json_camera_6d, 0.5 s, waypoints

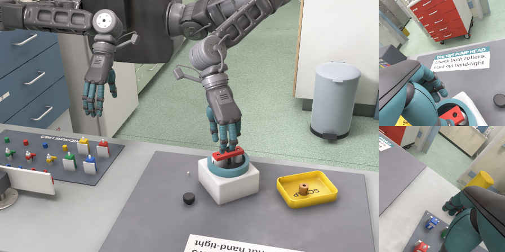R -238 -66 1271, 3 86 50, -27 49 -83, 96, tips 15 -12 123, 21 106 124, 4 106 125, -13 107 122. L 77 41 1102, 2 85 53, -40 -48 78, 38, tips 15 -20 124, 24 -73 125, 6 -73 125, -10 -41 66. Camera 753, -3 -86 -50
{"right": {"position": [-0.238, -0.066, 1.271], "rotation": [0.962, 0.108, -0.249, -0.269, 0.494, -0.827], "gripper": 0.096, "thumb": [0.015, -0.012, 0.123], "index": [0.021, 0.106, 0.124], "middle": [0.004, 0.106, 0.125], "ring": [-0.013, 0.107, 0.122]}, "left": {"position": [0.077, 0.041, 1.102], "rotation": [-0.916, 0.227, -0.329, -0.400, -0.476, 0.783], "gripper": 0.038, "thumb": [0.015, -0.020, 0.124], "index": [0.024, -0.073, 0.125], "middle": [0.006, -0.073, 0.125], "ring": [-0.010, -0.041, 0.066]}}

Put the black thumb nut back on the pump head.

{"right": {"position": [-0.238, -0.066, 1.271], "rotation": [0.962, 0.108, -0.249, -0.269, 0.494, -0.827], "gripper": 0.096, "thumb": [0.015, -0.012, 0.123], "index": [0.021, 0.106, 0.124], "middle": [0.004, 0.106, 0.125], "ring": [-0.013, 0.107, 0.122]}, "left": {"position": [0.001, 0.113, 1.096], "rotation": [-0.944, 0.198, -0.263, -0.327, -0.469, 0.821], "gripper": 0.039, "thumb": [0.015, -0.020, 0.124], "index": [0.024, -0.074, 0.125], "middle": [0.006, -0.074, 0.125], "ring": [-0.010, -0.041, 0.066]}}
